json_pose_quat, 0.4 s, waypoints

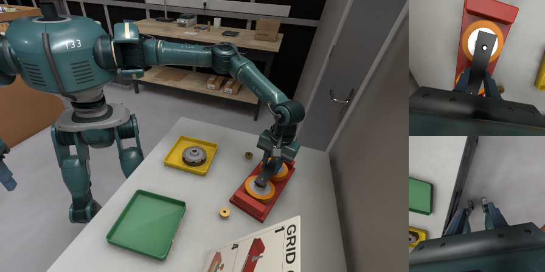R 453 -88 206, 0 -1 -100, 0 -100 1, 51. L 439 612 92, -1 0 -100, -79 -61 0, 31. Base. Camera 837 263 583, -76 22 -61, 25 97 4
{"right": {"position": [0.453, -0.088, 0.206], "rotation": [0.003, 1.000, 0.000, 0.002], "gripper": 0.051}, "left": {"position": [0.439, 0.612, 0.092], "rotation": [0.000, -0.897, 0.442, 0.005], "gripper": 0.031}, "base": [0.000, 0.000, 0.000]}

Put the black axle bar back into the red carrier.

{"right": {"position": [0.453, -0.088, 0.207]}, "left": {"position": [0.439, 0.612, 0.077], "rotation": [0.001, -0.897, 0.442, 0.005], "gripper": 0.000}}
